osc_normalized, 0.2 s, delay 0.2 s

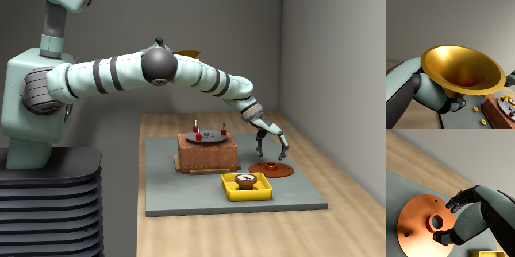R 694 -196 905, 0 0 -100, 87 -49 0, 45, tips 12 10 104, 20 68 105, 6 68 105. L 498 304 1078, 0 -95 -31, -100 0 0, 28, tips 13 -19 104, 20 -58 105, 5 -60 105. Base. Camera 349 -1661 1363, 8 97 -25, 100 -9 -1

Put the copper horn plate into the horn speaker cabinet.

[0.002, -0.001, -0.064, 0.000, 0.000, 0.000, -0.13, 0.000, 0.000, 0.000, 0.000, 0.000, 0.000, 0.000, 0.000, 0.000, 0.000, 0.000, 0.000, 0.000, 0.000, 0.000, 0.68, 0.000, 0.000, 0.000, 0.000, 0.000, 0.000, 0.000, 0.000, 0.000, 0.000, 0.000, 0.000]
